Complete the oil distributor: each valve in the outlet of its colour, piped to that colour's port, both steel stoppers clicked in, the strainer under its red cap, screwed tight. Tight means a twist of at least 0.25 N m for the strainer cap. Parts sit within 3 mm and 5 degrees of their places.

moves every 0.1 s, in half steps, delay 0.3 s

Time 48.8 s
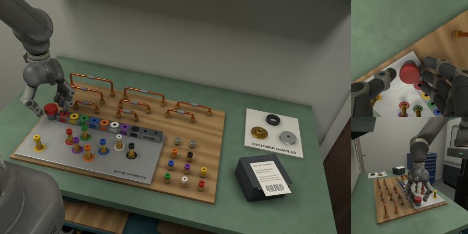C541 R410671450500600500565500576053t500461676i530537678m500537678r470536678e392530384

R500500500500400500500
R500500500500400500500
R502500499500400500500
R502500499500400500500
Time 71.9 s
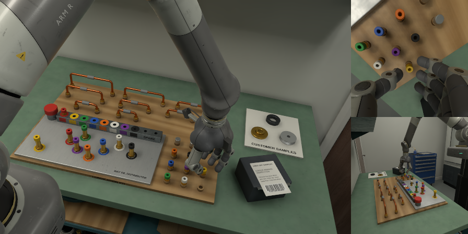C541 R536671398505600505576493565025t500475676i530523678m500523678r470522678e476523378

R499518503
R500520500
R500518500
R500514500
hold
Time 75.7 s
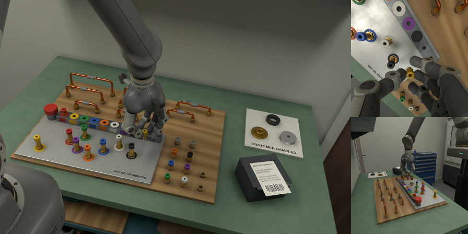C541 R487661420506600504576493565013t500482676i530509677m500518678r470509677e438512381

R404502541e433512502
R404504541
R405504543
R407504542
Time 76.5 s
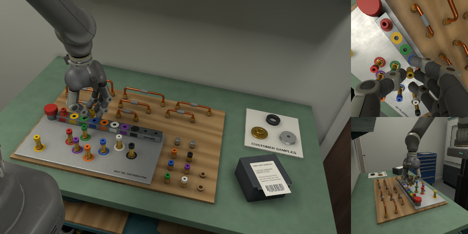C541 R442662440505600504576493565013t500482676i530509677m500518678r470509677e405518381

R481516508
R494512501
R500506500
hold
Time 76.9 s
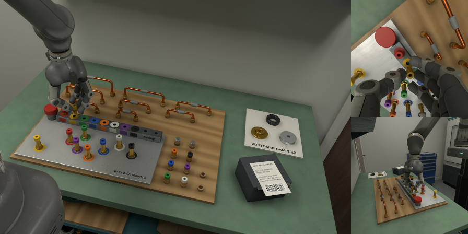C541 R430665446506600504576493565013t500482676i530509677m500518678r470509677e400522383

hold
hold
R500502500503500501500
R500506500
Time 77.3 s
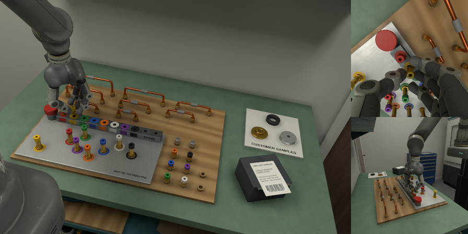C541 R430666446505600504576493565013t500482676i530509677m500518678r470509677e400523383

R502508499503500501500
R499510498
R499508498
R500506500
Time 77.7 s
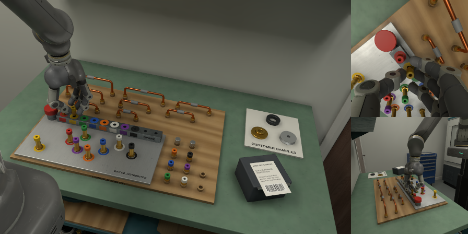C541 R430667446505600506576493565013t500482676i530509677m500518678r470509677e401523383

hold
hold
hold
R502504499
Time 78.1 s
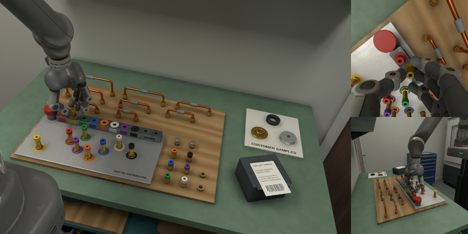C541 R430669446505600506576492565013t500482676i530509677m500518678r470509677e401523384

R502508499
R500508500
R500506500r500499500
R500504500t500501500m500499500r500499500
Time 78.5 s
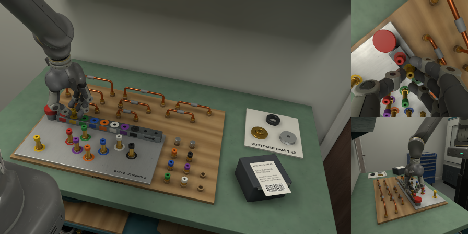C541 R430669446505600506576492565013t500482676i530509677m500518678r470509677e401524384

Rt500499500i500501500m500501500r500501500
Rt500498500i500503500m500502500r500503500
Rt500496500i500504500m500504500r500505500
Rt500495500i500505500m500505500r500506500
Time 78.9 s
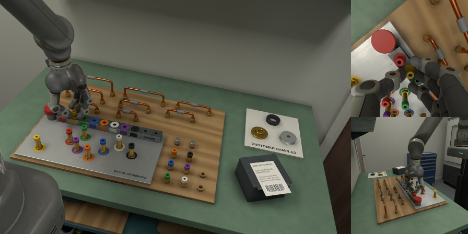C541 R430671446505600506576492565013t500482676i530509677m500519679r470508677e401525385

Rt500494500i500511501m500506500r500512501
Ri500510501m500502500
hold
Ri500504500m500498500
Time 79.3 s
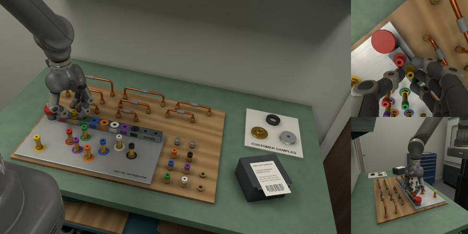C541 R430671446505600506576492565023t500477676i530515677m500524679r470515677e401525385

R500498500
R500490500r500501500
R502480499
R505472497500498500500
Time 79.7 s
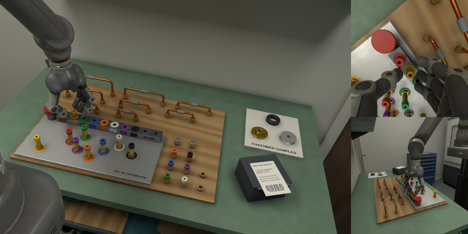C541 R430671446505600506576492565025t500475676i530522678m500524678r470522678e401525385

R512466493500496500500
R532470483500490500500e516474484
R553478471500484500500e535472490
R571486459498478501500e560468492
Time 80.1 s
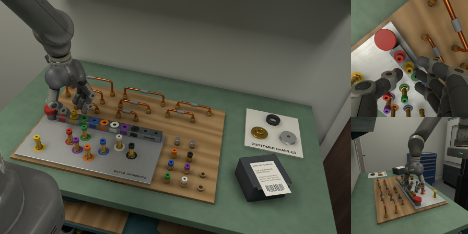C541 R431666445505600507575492566025t500475676i530523678m500523678r470523678e402522383

R585490451498472501500
R591496446499470498500
R592498443499470498500
R589500442498470501500
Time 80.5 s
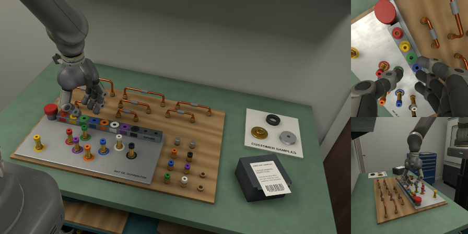C541 R446661437503600507563493578025t500475676i530523678m500523678r470523678e414513380

R591502441498470501500
R592502439499470498500
R587500439500470500500
R586500440500470500500
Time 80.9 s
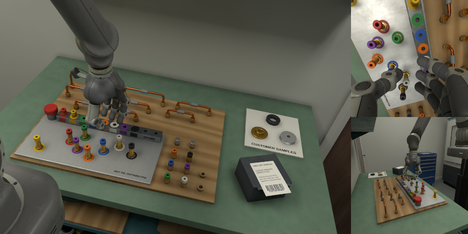C541 R466661424502600507542493590025t500475676i530523678m500523678r470523678e434508377

R589504438499470498500
R586510437497470499500
R581518435498470501500
R577522437500472500500
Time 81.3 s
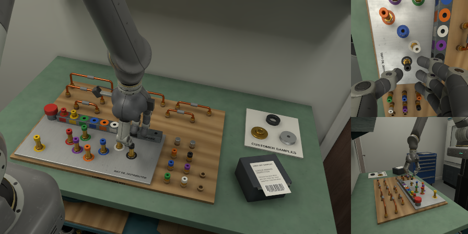C541 R486662410501600508520492598025t500475676i530523678m500523678r470523678e453506371

R573524442500476500500e567514477
R556522453500480500500e555516484
R539522467499484498500e545516487
R524520482e530514493
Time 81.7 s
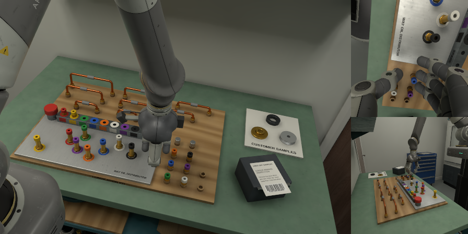C541 R504666396499600507498493600025t500475676i530523678m500523678r470523678e470508365

R511518492500498500500e518512499
R503510496500498500500
hold
hold
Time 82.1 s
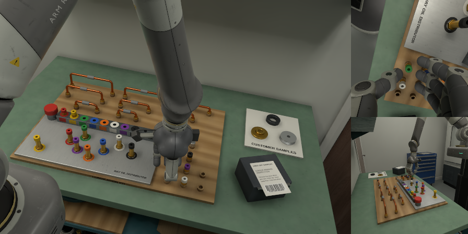C541 R509671391499600507491493599025t500475676i530523678m500523678r470523678e478511363

hold
R500506500
R500514500
R500520500
R500522500
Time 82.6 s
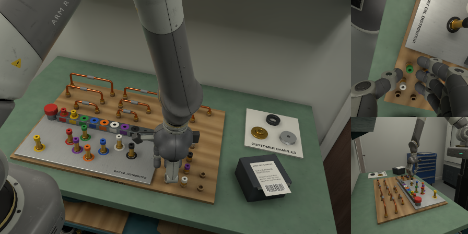C541 R509671391499600507490493599025t500475676i530523678m500523678r470523678e478512363

R498518501
R498512501
R500506500
hold
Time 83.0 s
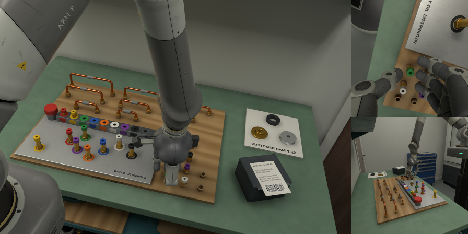C541 R509676391499600507490493599025t500475676i530523678m500523678r470523678e481515365

hold
Rt500505500i500496500m500495500r500495500
Rt500506500i500495500m500494500r500494500
Rm500494500
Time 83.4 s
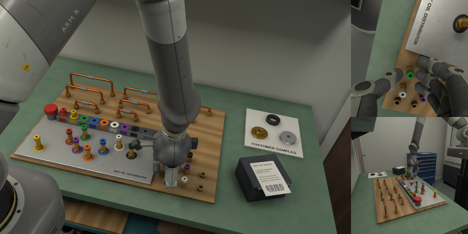C541 R509677391499600507490493599025t500475676i530523678m500523678r470523678e482516365

Rt500506500i500495500m500494500r500494500
Rt500506500i500495500m500494500r500494500
Rt500501500i500495500m500499499r500494500
Ri500495500r500494500
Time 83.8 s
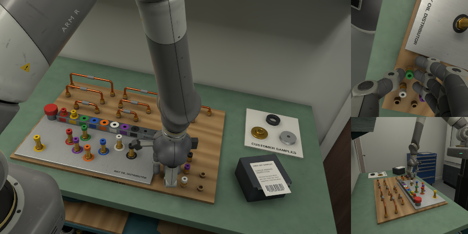C541 R509677391499600507490493599014t500480676i530518678m500517679r470517678e482516365

Ri500495500r500494499
Ri500495500r500495499
Ri500495500
Rt500503499i500500499r500499500
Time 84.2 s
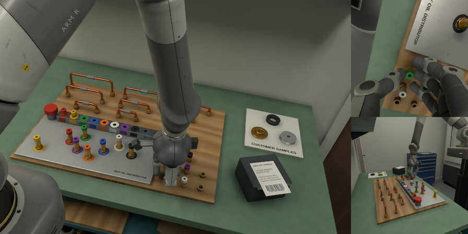C541 R509677391499600507490493599014t500481676i530512678m500518678r470510678e482516365

Rt500506498i500500499m500497499r500499499
hold
R500492500m500496499
R500480500t500503499
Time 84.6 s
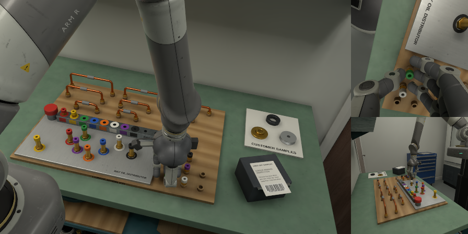C541 R509677391499600507490493599013t500482676i530509677m500518678r470507678e482516365

R500468500
R495462503500502500500m500495498
R483462514500508500500
R467468527500514500500
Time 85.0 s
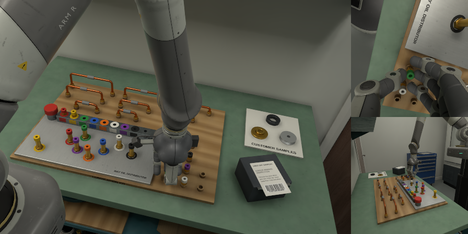C541 R510673391499600507490493599012t500483676i530509677m500518679r470506677e479513363

R449470544500520500500
R437468555500524500500
R428468560498528501500
R424468562498530501500
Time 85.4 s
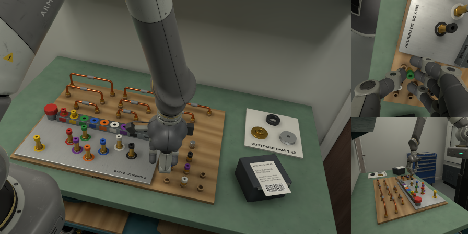C541 R503665397500600508501492600012t500483676i530509677m500518678r470506677e469507364

R421474564500532500500
R420478562500532500500
R418488563500532500500e412506527
R416498564500532500500
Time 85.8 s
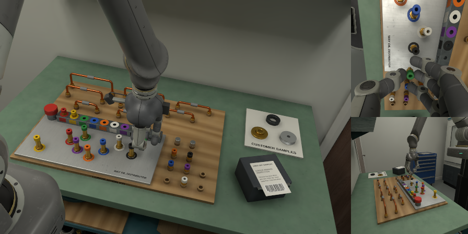C541 R488659409501600507520493598012t500483676i530509677m500518678r470506677e455505368

R415508562500532500500
R416512559500530500500
R416514559500530500500
R415514558500532500500
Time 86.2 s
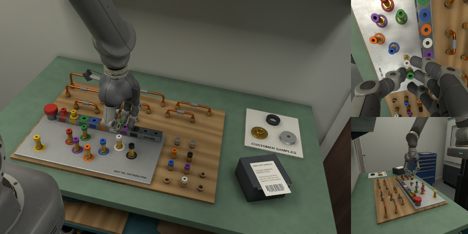C541 R470657423503600506544493589012t500483676i530509677m500518678r470506677e435506374

R418514554500530500500
R427514549502526499500
R441516539502522499500
R458520527500516500500
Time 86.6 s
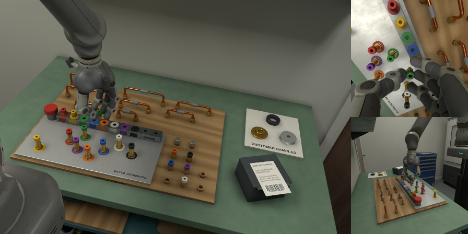C541 R451660436504600505565494576012t500483676i530509677m500518678r470506677e418513380

R476520515501508502500
R489516506503504501500
R498508501
hold
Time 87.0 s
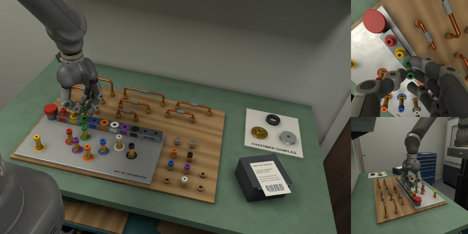C541 R439664444505600504575493566012t500483676i530509677m500518678r470506677e406520383

R500500500
hold
hold
R500504500498500501500
R498508501
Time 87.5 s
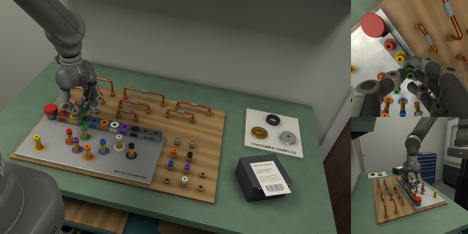C541 R438666444505600505576493565012t500483676i530509677m500518678r470506677e406521384

R498510501
R500510500
R502508499
R502506499
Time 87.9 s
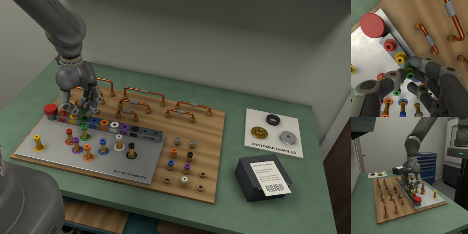C541 R438668444505600504576494565012t500483676i530509677m500518678r470506677e406523385

hold
hold
hold
R500504500
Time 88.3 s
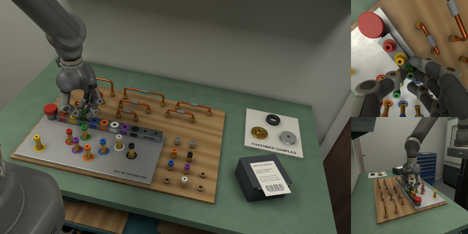C541 R438669444505600504576494565012t500483676i530509677m500518678r470506677e406523386

R500508500
R500508500
R500506500t500502499
R499504498t500501500m500499500
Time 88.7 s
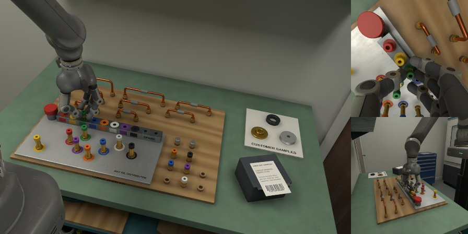C541 R438670444505600504576494565012t500483676i530509677m500518678r470506677e406524386

Rt500499500i500501500m500501500r500501500
R500500500t500498500i500503500m500502500r500503500
Rt500496500i500504500m500503500r500504500
Rt500495500i500505500m500504500r500505500
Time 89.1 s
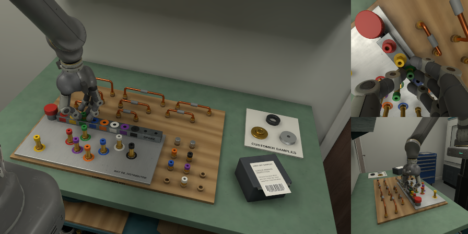C541 R438671444505600504576494565013t500482676i530509677m500519679r470507677e406524387

Rt500493500i500511501m500506500r500513501
Rt500495500m500503500r500512501
Rm500500499r500510501
hold
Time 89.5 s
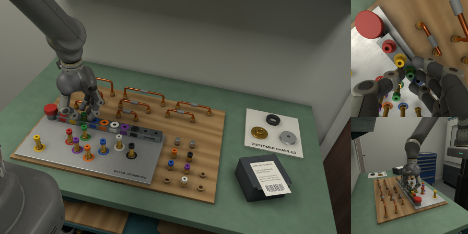C541 R438671444505600504576494565020t500479676i530514677m500522679r470511677e406524387

hold
R500492500i500501500r500501500e494498497
R502482499e493492492
R501472497e497486486
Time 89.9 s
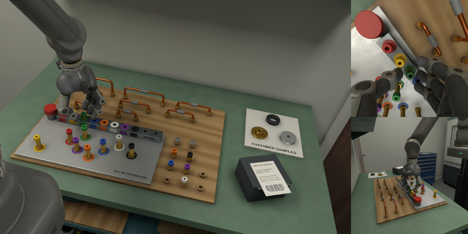C541 R438671444505600504576494565025t500475676i530522678m500523678r470522678e406524387

R505468497500498500500e502480483
R519470489500492500500e515478485
R538476482498486501500e530474488
R559486470498478501500e549474494
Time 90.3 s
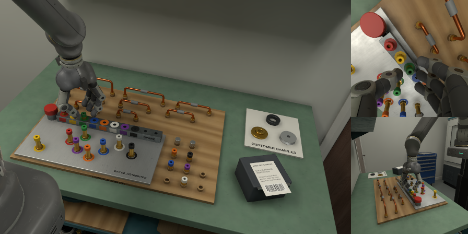C541 R438666444505600504576494565025t500475676i530523678m500523678r470523678e405522385

R575492461500472500500
R582496455500470500500
R586496453500470500500
R589496454500468500500
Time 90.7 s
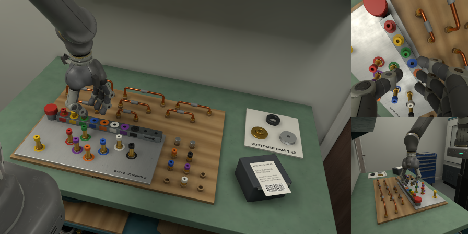C541 R451662438504600505564494576025t500475676i530523678m500523678r470523678e416515382

R588496452500468500500
R588498452500468500500
R586500453500468500500
R585506451500470500500
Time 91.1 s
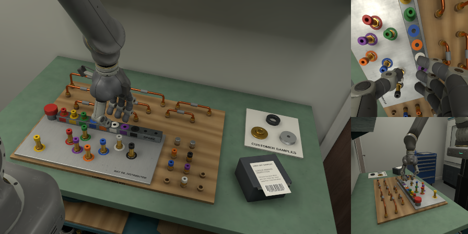C541 R470661427503600506543493590025t500475676i530523678m500523678r470523678e434510379

R586510453500470500500
R586516453500468500500
R583520452500470500500
R576520456500472500500e568514483
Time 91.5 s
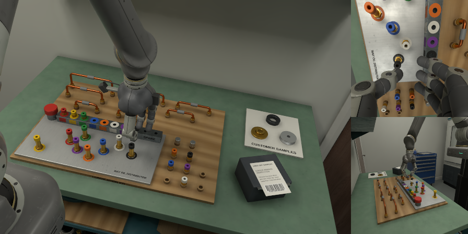C541 R487662418501600507523493597025t500475676i530523678m500523678r470523678e448509376

R567520461500474500500
R552520469500480500500
R539520476502486499500
R523518488502492499500
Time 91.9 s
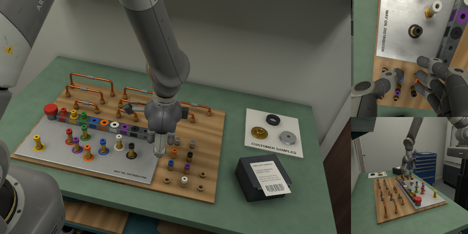C541 R504666408500600507500493600025t500475676i530523678m500523678r470523678e465511372

R511514494
R504508498
hold
R499500498
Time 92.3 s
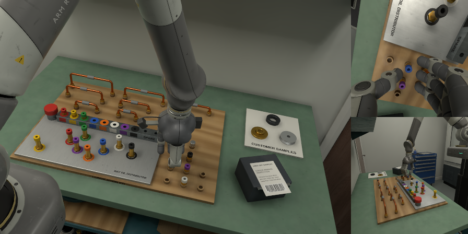C541 R512671404499600507491493599025t500475676i530523678m500523678r470523678e476515369

hold
hold
R500506500
R500514500
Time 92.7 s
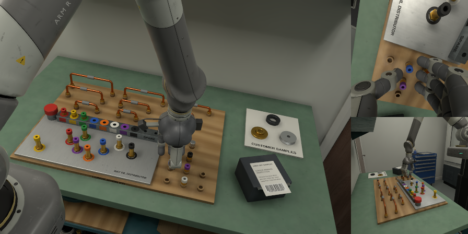C541 R512671403499600507491493599025t500475676i530523678m500523678r470523678e476515369

R500520500
R498522501
R498518501
R500512500
